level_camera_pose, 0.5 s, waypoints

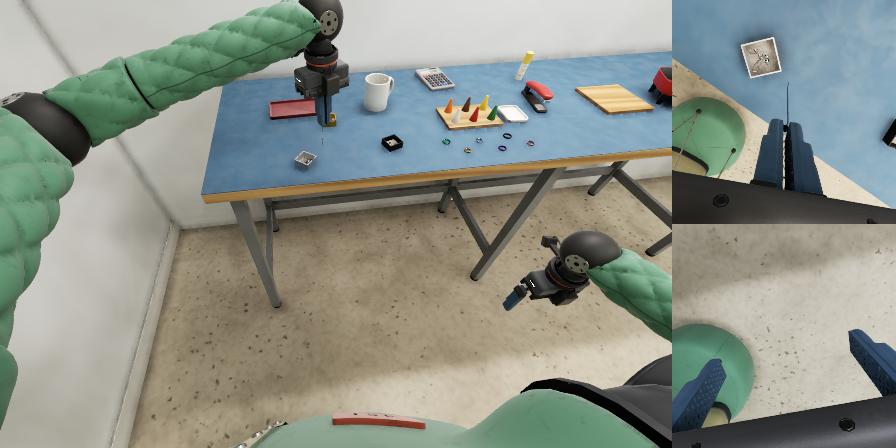R 471 671 304, 0 100 0, 99 0 14, 110. L -30 388 642, 0 100 0, 83 0 55, 4. Camera 1392, 0 78 63, 100 0 0
R618668326500600500599500514110 L492597411500600500583500555004

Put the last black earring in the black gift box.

L540597432500600500583500555000
